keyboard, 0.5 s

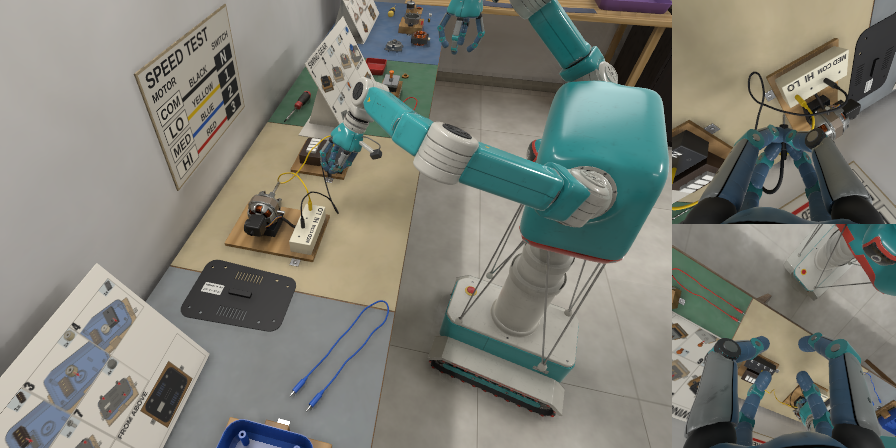R 310 438 1077, 0 100 0, -44 0 -90, 46, tips 0 -30 124, 30 0 123, 0 30 123, -30 0 123. L -17 669 863, -43 89 -16, 15 -10 -98, 4, tips 0 5 122, 5 0 122, 0 -13 121, -12 0 121. Base. Camera 823, -1 71 70, 100 1 0

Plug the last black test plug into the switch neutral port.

L> d7 f3 w128 i19 q9 j11 x4
